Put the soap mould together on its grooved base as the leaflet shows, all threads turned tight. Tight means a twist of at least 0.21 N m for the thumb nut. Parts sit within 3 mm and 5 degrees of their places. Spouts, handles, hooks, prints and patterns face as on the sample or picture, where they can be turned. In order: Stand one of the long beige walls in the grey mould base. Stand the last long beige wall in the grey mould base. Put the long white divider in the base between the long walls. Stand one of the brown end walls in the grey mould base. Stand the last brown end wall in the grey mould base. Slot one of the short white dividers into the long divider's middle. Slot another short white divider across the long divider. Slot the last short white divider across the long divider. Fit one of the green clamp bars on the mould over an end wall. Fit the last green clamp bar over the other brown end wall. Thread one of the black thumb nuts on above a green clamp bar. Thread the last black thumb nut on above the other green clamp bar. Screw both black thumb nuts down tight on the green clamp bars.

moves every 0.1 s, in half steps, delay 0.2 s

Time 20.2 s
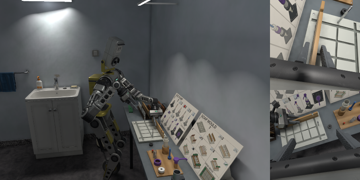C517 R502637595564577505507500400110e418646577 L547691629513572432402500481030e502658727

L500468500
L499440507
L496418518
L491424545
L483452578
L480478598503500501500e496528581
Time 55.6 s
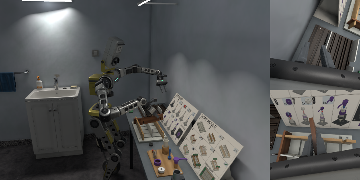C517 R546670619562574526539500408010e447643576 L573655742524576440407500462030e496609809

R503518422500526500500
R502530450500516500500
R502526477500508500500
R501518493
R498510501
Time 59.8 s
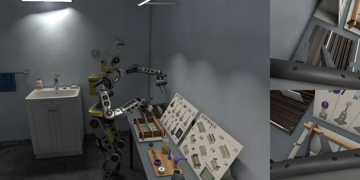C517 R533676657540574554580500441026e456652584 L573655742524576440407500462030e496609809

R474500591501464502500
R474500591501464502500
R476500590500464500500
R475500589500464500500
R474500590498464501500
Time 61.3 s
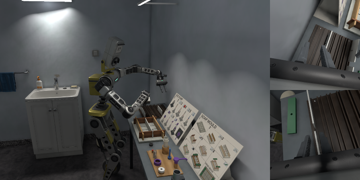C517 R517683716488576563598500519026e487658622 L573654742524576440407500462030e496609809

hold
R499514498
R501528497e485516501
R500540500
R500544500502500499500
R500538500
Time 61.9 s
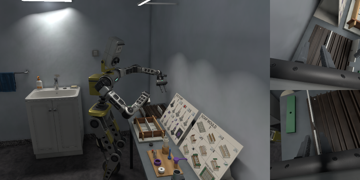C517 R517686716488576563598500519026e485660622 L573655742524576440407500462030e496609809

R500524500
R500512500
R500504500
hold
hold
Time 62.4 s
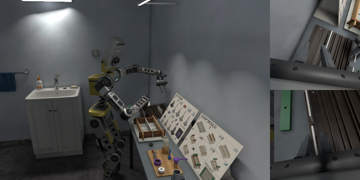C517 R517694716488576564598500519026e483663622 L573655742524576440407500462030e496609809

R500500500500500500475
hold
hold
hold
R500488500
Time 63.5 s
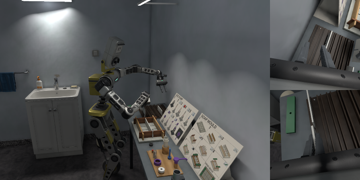C517 R517679716489576564599499517004e487657620 L573655742524576440407500462030e496609809

R519476439500534500500
R518494435500536500500
R520500434498536501500e462508452
R520502434498536501500
R519502432498536501500
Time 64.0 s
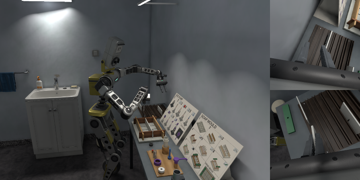C517 R521670702506576564600500491004e483655609 L573655742524576440407500462030e496609809

R519500432498536501500
R519500432498536501500
R519500432498536501500
R519502432498536501500
R519502432500536500500
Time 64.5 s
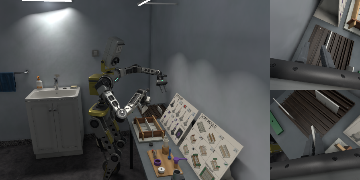C517 R526670683527577557591500458004e473655597 L573655742524576440407500462030e496609809

R517500431500536500500
R516500429498538501500
R518500430498538501500
R518500430498536501500
R518500428498536501500
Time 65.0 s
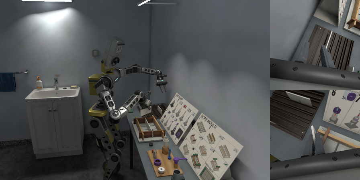C517 R531670664544578544570500429004e463653588 L573655742524576440407500462030e496609809

R516500429498536501500
R516500429498536501500
R516502429498536501500
R516502429498536501500
R512510440500530500500
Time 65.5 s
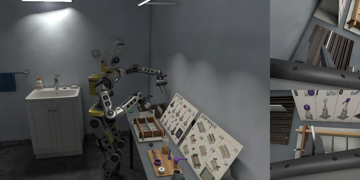C517 R537670642557579524539500408004e455650582 L573655742524576440407500462030e496609809

R508526458500522500500
R506530477500512500500
R503524492
R499514498
R498506501498500501500
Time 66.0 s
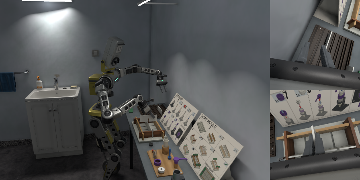C517 R539675631560579512519500402004e451650581 L573655742524576440407500462030e496609809

hold
hold
R500500500
R500506500
R500514500
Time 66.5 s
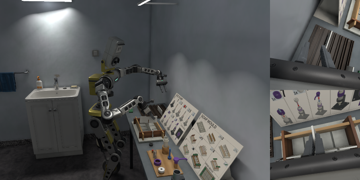C517 R539676631560579511519499402004e451651581 L573655742524576440407500462030e496609809

R502516499
R504510500
R505508502
R503510501502502499500
R497514499503502496500
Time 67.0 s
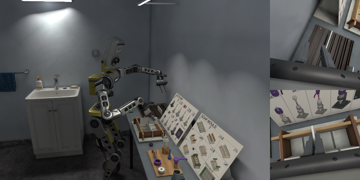C517 R540679631560579511519500402004e450651582 L573655742524576440407500462030e496609809

R495518498501500493500
R496524500500500491500
R497532499
R500534500
R500532500
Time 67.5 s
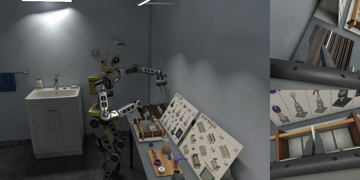C517 R539686630564576512518500402004e446654582 L573655742524576440407500462030e496609809

R500528500
R500524500
R498518501
hold
hold
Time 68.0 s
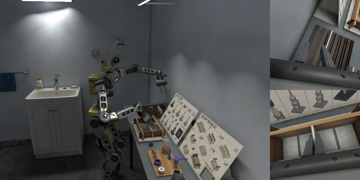C517 R539692631564576512518500402004e444656583 L573655742524576440407500462030e496609809

hold
hold
R500502500500500500521
hold
hold
hold
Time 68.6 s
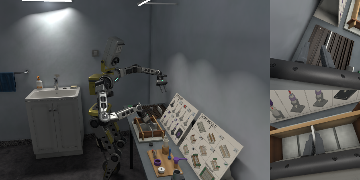C517 R539693631564576512518500402019e444656583 L573655742524576440407500462030e496609809

R500494500
R500476500
R501454502500498500500
R498432514500494500500
R493424535500488500500
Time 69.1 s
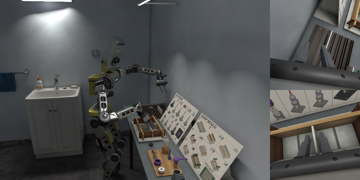C517 R539689631564576512518500402025e445654583 L573655742524576440407500462030e496609809

R487446567500478500500
R482476592500468500500
R478494603500464500500
R477500606500464500500
R479500605502464499500
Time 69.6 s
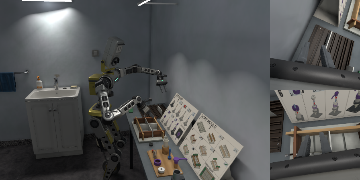C517 R536676647561576524538499407025e454655586 L573655742524576440407500462030e496609809

R479500605502464499500
R476500604500464500500
R476500604500462500500
R476500604503462501500
R475500602503464501500
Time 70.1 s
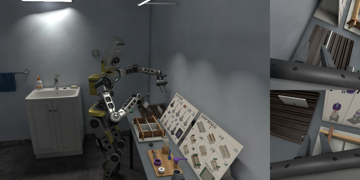C517 R529676676549576543567499425025e466661598 L573655742524576440407500462030e496608809

R475500602502464499500
R475500602500464500500
R475500602500464500500
R475498600502464499500
R475498600502464499500
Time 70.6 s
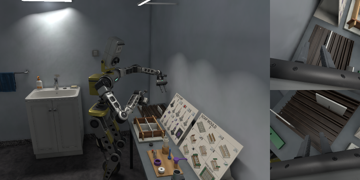C517 R523676704531575558588500453025e478663614 L573655742524576440407500462030e496608809

R475500600502464499500
R475500600501464502500
R474500599501464502500
R474498599502464499500
R475502598502464499500
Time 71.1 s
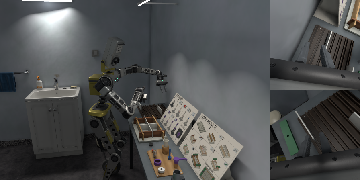C517 R516676732509575566599500486025e488660635 L573655742524576440407500462030e496608809

R475510593502466499500
R477518583500470500500
R486528552500480500500
R494530523
R498522505
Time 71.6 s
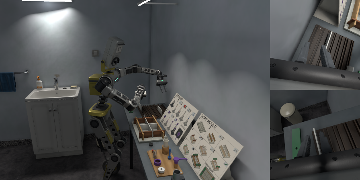C517 R509679757489575566599500517025e492654655 L573655742524576440407500462030e496608809

R500506500502500499500
hold
hold
R502514499
R500528500
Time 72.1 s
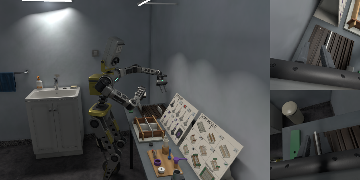C517 R509683758488574566598500519025e491655655 L573655742524576440407500462030e496609809

R500540500
R500542500e486520503
R501536497
R500524500
R502514499
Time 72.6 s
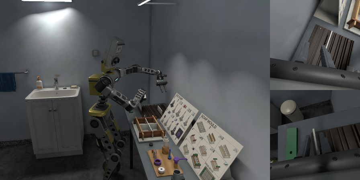C517 R509690758488574566598500519025e488658656 L573655742524576440407500462030e496609809

hold
hold
hold
R500500500500500500475
hold
hold
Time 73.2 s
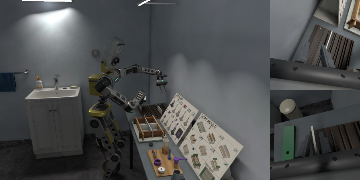C517 R509694758488574566598500519025e487660656 L573654742524576440407500462030e496609809

hold
R500488500
R500466500
R500440500
R501416497
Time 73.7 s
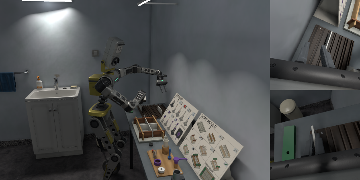C517 R509693758488574566598500519004e488659656 L573655742524576440407500462030e496609809

R505412479498506501500
R512422449498516501500
R519448423500526500500e504506433
R525476407500530500500
R525496400498534501500
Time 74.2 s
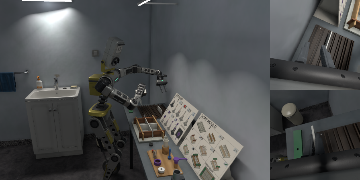C517 R510673753492575566599500513004e493653651 L573655742524576440407500462030e496609809

R527502394498534501500
R525502395498534501500
R525502395498534501500
R525502395498534501500e460512421
R527502394498534501500
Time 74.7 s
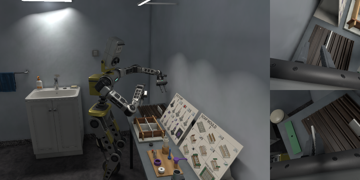C517 R518669722515575565598500478004e487658622 L573655742524576440407500462030e496609809

R527502394498534501500
R527500394498534501500
R525500393500532500500
R525502393500532500500
R525500393498534501500
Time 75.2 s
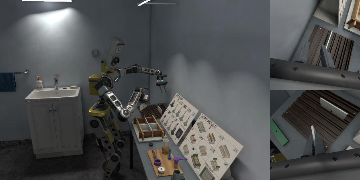C517 R525670693534576556586500448004e475658602 L573655742524576440407500462030e496609809

R525500393498534501500
R525500393498534501500
R526500393498534501500
R526500393498534501500
R524502392498534501500
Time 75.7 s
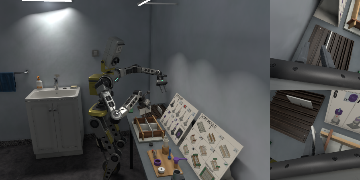C517 R531670666548576544567500426004e464654589 L573655742524576440407500462030e496609809

R524500392498534501500
R524500392498534501500
R522500393500534500500
R521504395500534500500
R517512410498528501500
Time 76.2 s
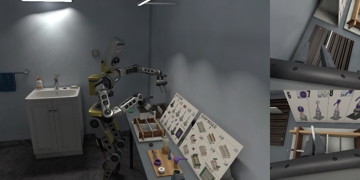C517 R538670634559577524537500407004e449645578 L573655742524576440407500462030e496609809

R513524437498520501500
R507528465500510500500
R503522487500504500500
R501514497
hold
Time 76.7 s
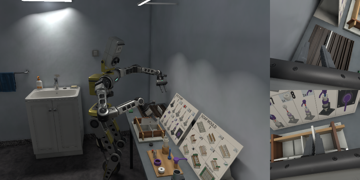C517 R542675616562577512519500402004e445644576 L573655742524576440407500462030e496609809

hold
hold
R498510501
R498518501
R503516501
R505510502
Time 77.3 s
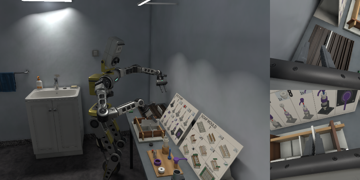C517 R542677616562577512519500402004e444645576 L573655742524576440407500462030e496609809

R503508501
R500512500
R496518497502500495500
R495522498502500490500
R496528500501500493500
